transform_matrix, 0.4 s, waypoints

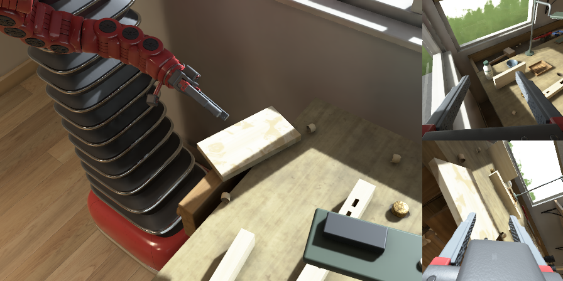R 430 -46 80, 96 -6 -27, 19 -58 80, 58. L 728 211 412, 86 -35 -38, -40 -91 -8, 80. Camera 924 -590 846, -45 46 -76, 77 63 -8
right matrix: 0.198 0.185 0.963 0.430 0.815 -0.577 -0.056 -0.046 0.544 0.796 -0.265 0.080; gripper: 0.058
left matrix: 0.318 -0.403 0.858 0.728 -0.221 -0.912 -0.346 0.211 0.922 -0.079 -0.379 0.412; gripper: 0.080

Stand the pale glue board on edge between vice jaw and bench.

right matrix: -0.128 0.111 0.986 0.403 0.963 -0.223 0.150 -0.035 0.236 0.968 -0.079 0.049; gripper: 0.055
left matrix: 0.318 -0.402 0.858 0.728 -0.221 -0.912 -0.346 0.210 0.922 -0.080 -0.379 0.412
